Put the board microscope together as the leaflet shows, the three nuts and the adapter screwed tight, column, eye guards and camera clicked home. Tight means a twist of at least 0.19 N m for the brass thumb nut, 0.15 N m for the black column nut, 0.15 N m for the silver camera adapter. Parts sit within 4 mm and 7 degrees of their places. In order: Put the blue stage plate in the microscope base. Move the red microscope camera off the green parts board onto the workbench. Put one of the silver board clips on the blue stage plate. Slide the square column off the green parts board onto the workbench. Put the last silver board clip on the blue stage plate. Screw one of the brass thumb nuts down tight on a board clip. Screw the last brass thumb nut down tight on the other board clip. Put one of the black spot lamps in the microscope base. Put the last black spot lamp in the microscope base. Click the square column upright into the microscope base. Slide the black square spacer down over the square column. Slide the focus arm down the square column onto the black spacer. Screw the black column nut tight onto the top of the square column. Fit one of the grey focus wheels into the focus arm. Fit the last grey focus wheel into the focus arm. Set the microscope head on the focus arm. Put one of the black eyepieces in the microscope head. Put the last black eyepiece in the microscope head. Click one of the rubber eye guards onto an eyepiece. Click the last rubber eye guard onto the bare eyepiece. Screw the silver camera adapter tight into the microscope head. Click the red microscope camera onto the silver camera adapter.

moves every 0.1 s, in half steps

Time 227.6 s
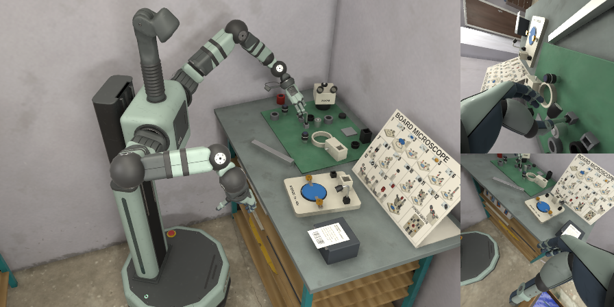C539 R493742476455588515583534544080t513490603i518589604m503590605r489590602e428683452 L566778652542590514469500595033t512484604i520438605m506438605r492466556e498685654

L496538501
L496526501
L498512501
hold
L497498499
hold
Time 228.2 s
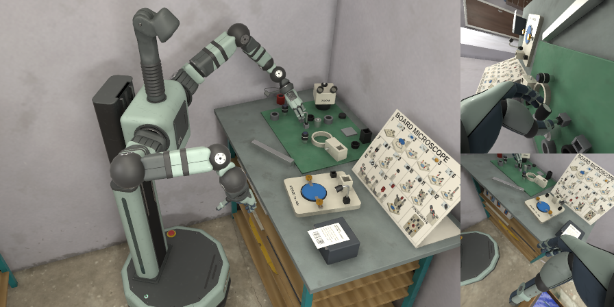C539 R493742476455588515583534544080t513490603i518589604m503590605r489590602e428683452 L565783652543589513469501595033t512484604i520438605m506438605r492466556e500689655

Lt500498500i500502500m500502500
Lt500495500i500505500m500505500
Lt500495500i500505500
Lt500495500i500506500m500505500
Lt500496500i500506500m500505500
Lt500496500i500506500m500505500
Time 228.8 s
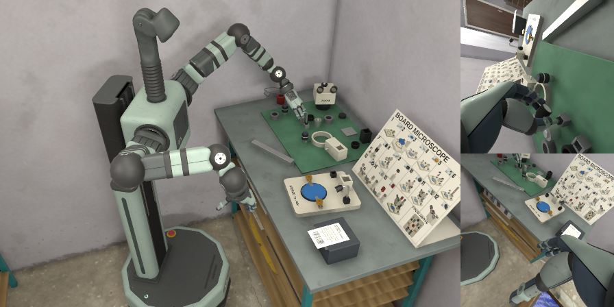C539 R493742476455588515583535544080t513490603i518589604m503590605r489590602e428683452 L566783652543589514469501595020t512478605i520445606m506444605r492466556e500689655

Lt500501500i500501500m500505500
Lt500495499i499503499m500502499
Lt501487496i498507497m499504497r500500498
Lt502479493i498510497m499508496
Lt502478492i498511496m499509496r500500497
hold
Lt502480493r500500498
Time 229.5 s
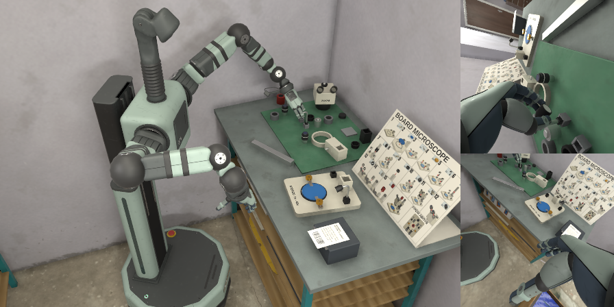C539 R493742476455588515583535544080t513490603i518589604m503590605r489590602e428683452 L566783652543589514469501595016t512476604i519447605m505446605r492466552e500689655

Lr500500498
Lr500500498
L498496501
L498492501r500500498e496500506
L498488501
L497484499
L497480499r500499498
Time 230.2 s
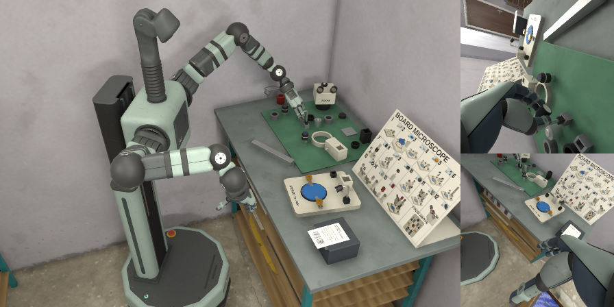C539 R493742476455588515583535544080t513490603i518589604m503590605r489590602e428683452 L566782652543589513469501595016t512476604i519447605m505446605r492466549e498688655

L497478499
L497478499
L498478501
L498482501r500499499
L497486499
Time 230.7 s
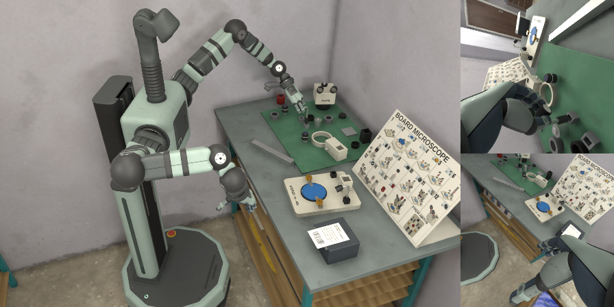C539 R493742476455588515583535544080t513490603i518589604m503590605r489590602e428683452 L566776652543589514469501595016t512476604i519447605m505446605r492465547e497685654

hold
L498496501
hold
hold
L500498481500502500500
L505496456502502499500
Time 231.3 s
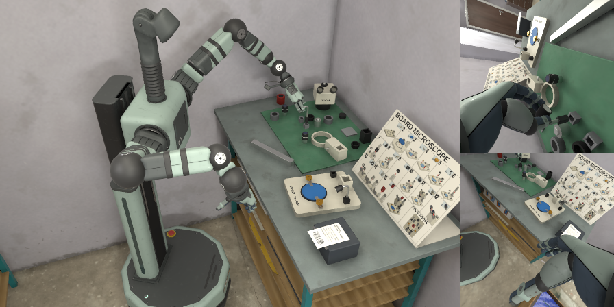C539 R493742476455588515583535544080t513490603i518589604m503590605r489590602e428683452 L566775651543589513469501595016t512476604i519447605m505446605r492464547e497684654

L511494423504504499500
L515492396506506498500
L518490381506506498500
L519490374503506497500
L519490374502506499500
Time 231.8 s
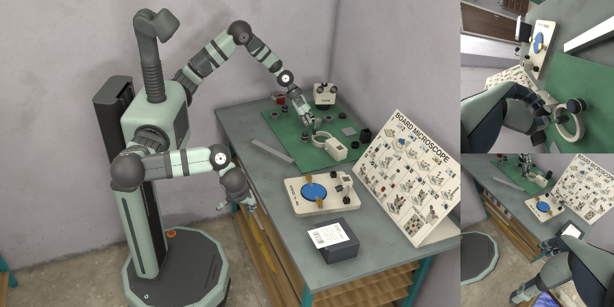C539 R493742476455588515583535544080t513490603i518589604m503590605r489590602e428683452 L571774623545588515474497596016t512476604i519447605m505446605r492464547e501679636

L519490374502506499500
L519490376502506499500
L519492376500508500500
L519490376498508501500
L520490380498506501500
